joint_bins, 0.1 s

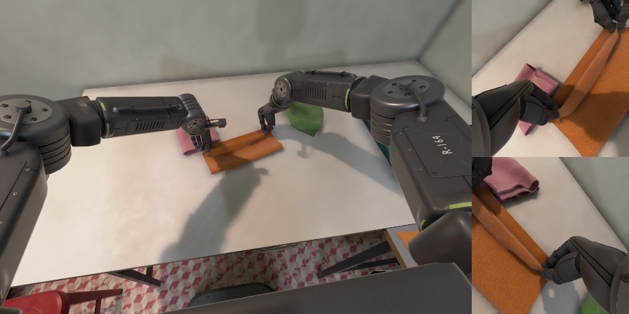R joints 82 28 -112 55 104 -46 1, 628 -197 828, -32 -5 -95, 86 40 -31, 0, tips 13 31 105, 19 43 106, 7 44 105, -11 38 102, -23 40 92. L joints 85 13 -115 72 76 -50 68, 572 13 832, -31 -7 -95, -95 5 31, 0, tips 14 -34 105, 19 -46 107, 3 -45 104, -10 -39 102, -23 -41 92. Torso joints 735. Base. Head -9 54. Camera 127 -12 1395, 57 -9 -81, -15 -99 0

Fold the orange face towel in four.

129 130 129 130 128 129 128 0 128 125 130 129 130 130 128 129 129 128 130 128 127 130 128 130 129 128 130 127 128 129 0 128 131 131 129 125 130 129 126 129 128 126 128 127 126 128 128 128 128 128 128 128
